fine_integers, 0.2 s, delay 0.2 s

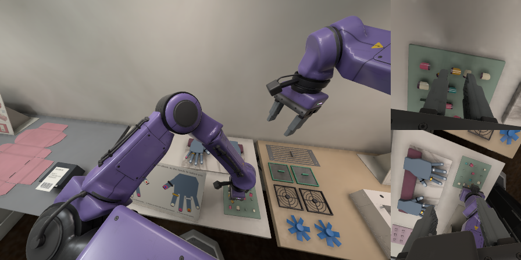R 498 -96 423, 0 0 -100, -71 -71 0, 60. L 379 -46 45, 0 1 -100, 96 29 0, 25. Base. Camera 124 32 705, 63 27 -73, 40 -92 0
49781,-9648,42284,28997,-11984,-53,6000,37907,-4624,4476,-18747,-25150,-100,2500,0,0,0

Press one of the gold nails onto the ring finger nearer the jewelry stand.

49782,-9648,42280,28998,-11983,-52,6000,37759,-4705,2972,-18901,-25129,-31,2500,4,0,-1
